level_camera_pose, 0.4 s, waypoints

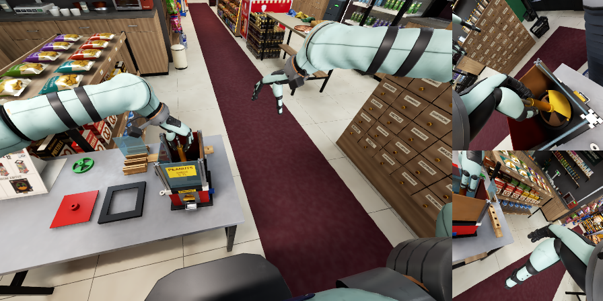R 127 286 438, 0 100 0, -66 0 75, 81, tips 13 -10 103, 18 89 104, 3 90 105. L -138 391 349, -15 99 -3, -97 -15 -20, 13, tips 11 -25 104, 19 -51 106, 3 -50 105. Base. Head -12 45. Camera 668, 1 76 66, 100 -1 0
R532572359500600500434500575081t500500500i500500500m500500500 L465598337485599497403485480013t500500500i500500500m500500500 B500500500 E500500

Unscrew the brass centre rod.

L465598337494599487456485411000t503487496i499510497m501504499 E501500
